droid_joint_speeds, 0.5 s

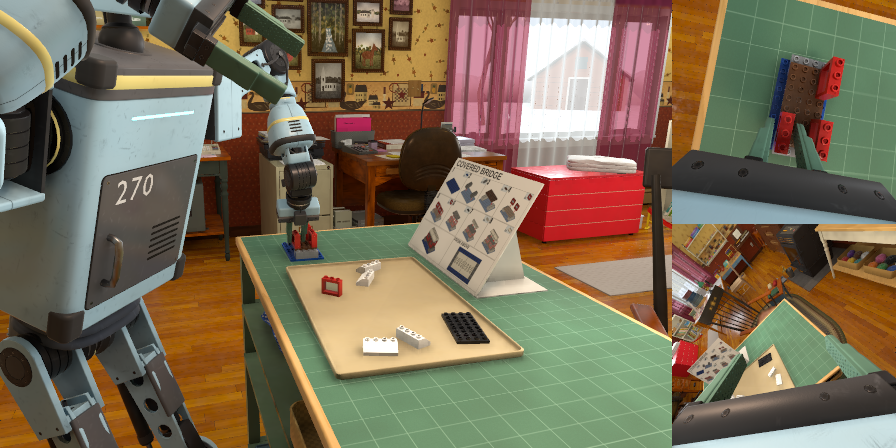R joints 91 59 -27 125 81 -87 -122, 457 -255 511, 74 39 -54, 20 -90 -39, 110. L joints 14 114 -61 127 56 -49 -11, 124 586 59, -21 35 -91, 85 53 1, 28. Torso joints 480. Base. Camera 692 -797 501, -30 92 -26, 95 31 0

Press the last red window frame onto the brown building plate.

[0.00, 0.00, 0.00, 0.00, 0.00, 0.00, 0.00, 0.00, 0.06, 0.37, 0.04, 0.19, 0.26, 0.10, -0.18, 0.75, 0.000, 0.000, 0.000, 0.000]
